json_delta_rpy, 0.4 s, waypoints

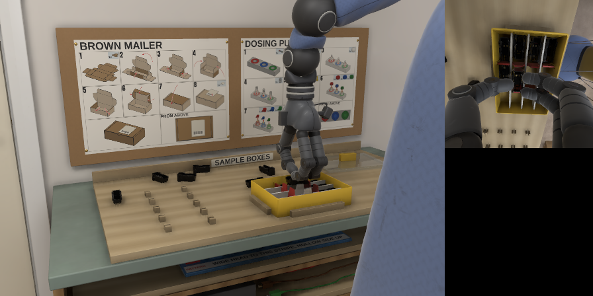R 605 -99 70, -1 0 -100, -100 7 1, 14, tips 0 -21 159, 15 15 160, -15 15 160. Base. Camera -125 426 364, 88 -41 -25, -42 -91 -1

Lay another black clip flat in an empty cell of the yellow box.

{"arm": {"position": {"x": 0.3, "y": 0.3, "z": -9.0}, "rotation": {"roll": 0.0, "pitch": 0.1, "yaw": 0.0}, "grip": 0.00, "thumb": {"thumb_x": 0.0, "thumb_y": 7.9, "thumb_z": -4.2}, "index": {"index_x": 0.0, "index_y": -6.0, "index_z": -3.0}, "middle": {"middle_x": 0.0, "middle_y": -6.0, "middle_z": -3.0}}, "base": {"forward": 0.0, "left": 0.2, "turn_left": 0.0}}
